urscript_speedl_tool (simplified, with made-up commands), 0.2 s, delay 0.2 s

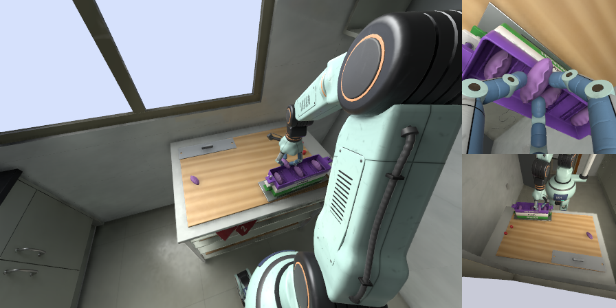R 250 565 446, 9 100 2, 87 -9 49, 29, tips 0 -24 146, 19 10 146, -19 10 146. Base. Camera 1552, 0 76 65, 100 0 0

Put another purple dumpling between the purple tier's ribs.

speedl(in_tool([-0.050, 0.003, 0.082, -0.03, 0.00, 0.24]), a=5)
rq_move(231)
set_thumb([0.000, 0.000, 0.000])
set_index([0.000, 0.000, 0.000])
set_middle([0.000, 0.000, 0.000])
set_base([0.000, 0.000, 0.00])
